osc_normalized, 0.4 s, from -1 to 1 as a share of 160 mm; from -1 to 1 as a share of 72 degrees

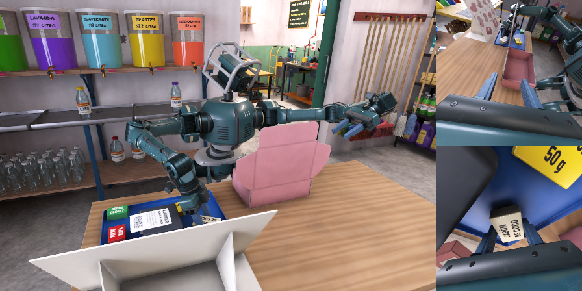R 580 -271 881, 18 31 -94, -86 51 1, 52. L 506 272 1096, 3 -87 -49, -100 -3 -1, 50. Base. Camera 1210 -424 1429, -87 27 -40, 30 95 0

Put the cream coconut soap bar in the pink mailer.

[-0.155, -0.080, 0.479, 0.000, -0.001, -0.022, 0.08, 0.000, 0.000, 0.000, 0.000, 0.000, 0.000, 0.09, 0.000, 0.000, 0.000]
